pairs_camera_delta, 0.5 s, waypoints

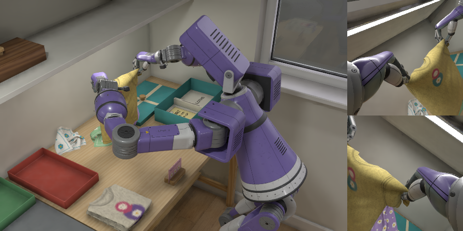R -178 -210 2018, -46 63 63, -81 -59 0, 0, tips 13 39 125, 21 49 125, 4 51 125, -13 47 122. L -313 -113 1829, -20 44 88, 32 88 -36, 0, tips 13 -41 124, 21 -45 124, 5 -53 126, -13 -47 122. Base. Camera 1281, 0 -83 -55

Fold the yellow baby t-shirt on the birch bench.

R: position x=-1 y=-3 z=-1 rotation rx=+1.0 ry=+0.1 rz=+0.7 grip=+1 thumb thumb_x=+6 thumb_y=+36 thumb_z=-18 index index_x=-2 index_y=-21 index_z=-10 middle middle_x=+1 middle_y=-9 middle_z=-5 ring ring_x=+0 ring_y=+0 ring_z=+0 | L: position x=-1 y=+0 z=+0 rotation rx=+0.0 ry=-0.4 rz=-0.3 thumb thumb_x=+6 thumb_y=-31 thumb_z=-16 index index_x=-2 index_y=+17 index_z=-9 middle middle_x=+0 middle_y=+12 middle_z=-6 ring ring_x=+0 ring_y=+0 ring_z=+0 | base forward=+0 left=+0 turn_left=+0.0
